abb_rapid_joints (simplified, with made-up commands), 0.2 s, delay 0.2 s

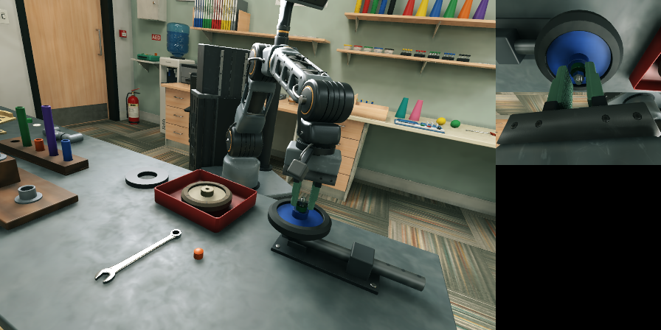R joints 11 22 81 0 77 -150, 540 -94 117, 0 0 -100, -66 -75 0, 21. Torso joints 286. Base. Camera 905 -419 366, -82 43 -38, 42 90 11
MoveAbsJ [11.0,22.3,80.7,-0.2,76.8,-149.9], v10, fine, tool0;
g_MoveTo 21.0;
Set_torso [285.8];
Set_base [0.0,0.0,0.0];

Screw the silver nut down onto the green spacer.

MoveAbsJ [11.0,22.4,80.6,-0.2,76.8,-149.8], v10, fine, tool0;
g_MoveTo 0.0;
